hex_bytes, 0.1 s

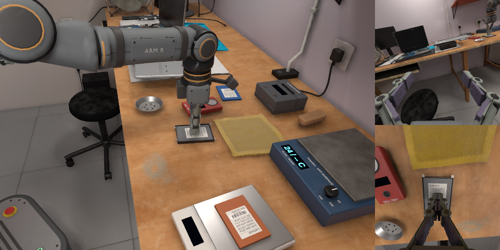R 31 431 551, 1 100 0, 13 0 -99, 0. L -614 391 934, 97 7 21, 20 21 -96, 106. Camera 455, 2 61 79, 100 -3 0

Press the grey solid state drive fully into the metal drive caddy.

7FD8057DA800800800FF5800800800800800800000
